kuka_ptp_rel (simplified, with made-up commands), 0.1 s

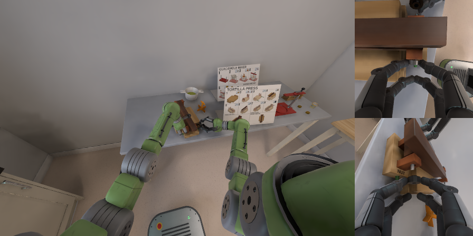R joints 37 4 50 32 95 -101 -38, 610 -317 67, 60 66 -45, 55 6 83, 23, tips 18 -19 147, 18 20 147, -18 14 145, -18 -13 145. L joints -30 27 51 17 41 -96 65, 587 -160 68, 11 -30 -95, -99 -12 -7, 17, tips 18 17 146, 18 -17 146, -18 -4 142, -18 7 142. Torso joints 738. Base. Camera 112 -20 734, 66 -15 -74, -22 -98 0

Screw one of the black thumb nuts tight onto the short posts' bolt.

R: GRIP(8.2)
L: GRIP(2.6)
L: SET_thumb({thumb_x 0.0, thumb_y 1.1, thumb_z 0.5})
L: SET_index({index_x 0.0, index_y -1.5, index_z 1.0})
L: SET_middle({middle_x 0.0, middle_y -1.1, middle_z 0.7})
L: SET_ring({ring_x 0.0, ring_y 1.5, ring_z 1.2})
